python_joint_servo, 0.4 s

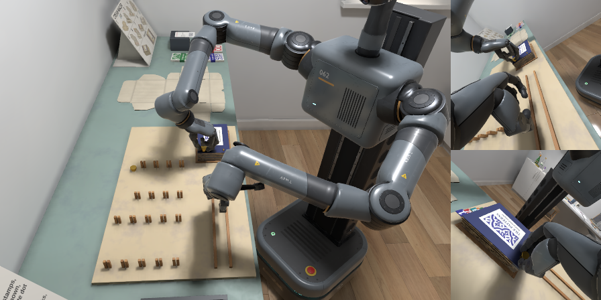R joints 75 79 -84 107 127 -89 -117, 431 -277 72, 0 -1 -100, -91 42 0, 13, tips 17 32 122, 25 61 124, 6 61 123, -13 40 61. L joints 60 32 -52 87 97 -78 -53, 538 -37 79, -2 0 -100, 36 93 -1, 12, tips 17 -26 107, 26 -67 109, 6 -44 74, -13 -40 67. Torso joints 558. Base. Camera 924 459 814, -48 -59 -65, -80 60 3
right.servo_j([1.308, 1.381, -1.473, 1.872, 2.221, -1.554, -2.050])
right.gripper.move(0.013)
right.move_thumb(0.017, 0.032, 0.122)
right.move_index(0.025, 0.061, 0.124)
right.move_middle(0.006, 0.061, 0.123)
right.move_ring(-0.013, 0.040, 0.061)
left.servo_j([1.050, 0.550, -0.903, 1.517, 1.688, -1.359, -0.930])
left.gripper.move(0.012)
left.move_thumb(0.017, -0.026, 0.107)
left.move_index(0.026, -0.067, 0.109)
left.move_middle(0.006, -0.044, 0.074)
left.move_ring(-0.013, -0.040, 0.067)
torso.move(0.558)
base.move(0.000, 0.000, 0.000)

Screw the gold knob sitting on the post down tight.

right.servo_j([1.265, 1.646, -1.501, 2.019, 2.354, -1.073, -1.510])
right.gripper.move(0.000)
right.move_thumb(0.018, 0.043, 0.119)
right.move_index(0.024, 0.055, 0.122)
right.move_middle(0.006, 0.057, 0.122)
right.move_ring(-0.013, 0.041, 0.058)
left.move_index(0.025, -0.067, 0.109)
left.move_middle(0.006, -0.044, 0.075)
left.move_ring(-0.013, -0.040, 0.066)
